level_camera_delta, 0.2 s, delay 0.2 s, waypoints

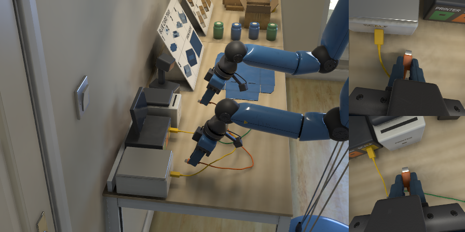R 114 942 1525, -41 91 12, 29 0 96, 16. L 66 1007 1264, -41 90 11, 26 0 97, 16. Base. Camera 1069, 0 55 83, 100 0 0

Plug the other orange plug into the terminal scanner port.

R499489549500506500484 L503461522500500500484 B500500500
